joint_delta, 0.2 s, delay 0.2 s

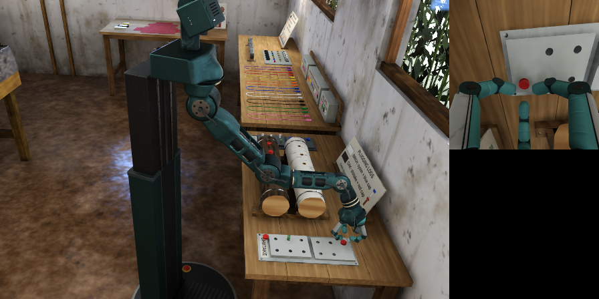R joints -13 40 53 -21 -58 -147, 643 92 46, 0 0 -100, -96 26 0, 31, tips 0 -24 137, 21 12 136, -21 12 136. Torso joints 705. Base. Camera 533 -1090 1063, -27 81 -51, 94 35 5

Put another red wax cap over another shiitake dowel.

R500498515503488495501t500500500i500500500m500500500 T487
